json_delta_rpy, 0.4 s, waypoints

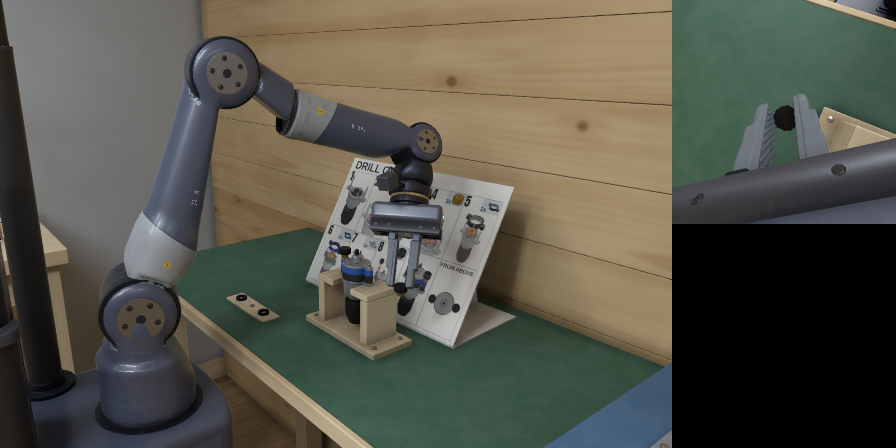R 407 -203 150, -40 -30 -87, -60 80 0, 19. Base. Camera -193 -830 492, 58 77 -28, 80 -60 -1

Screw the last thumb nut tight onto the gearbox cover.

{"arm": {"position": {"x": -12.8, "y": 32.0, "z": 29.5}, "rotation": {"roll": -0.1, "pitch": 0.1, "yaw": 36.7}, "grip": 0.00}}
